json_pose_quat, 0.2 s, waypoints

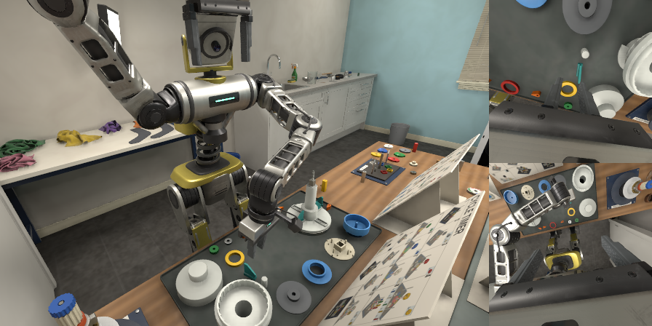R 310 -142 560, 0 0 -100, 0 -100 0, 110. L 390 -132 96, -14 -2 -99, 15 -99 0, 30. Base. Camera 728 -448 578, -69 58 -44, 66 75 -3
{"right": {"position": [0.310, -0.142, 0.560], "rotation": [0.000, 1.000, 0.000, 0.000], "gripper": 0.110}, "left": {"position": [0.390, -0.132, 0.096], "rotation": [0.005, 0.995, 0.076, -0.069], "gripper": 0.030}, "base": [0.000, 0.000, 0.000]}

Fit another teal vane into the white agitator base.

{"left": {"position": [0.393, -0.149, 0.089], "rotation": [0.010, 0.988, 0.141, -0.069]}}
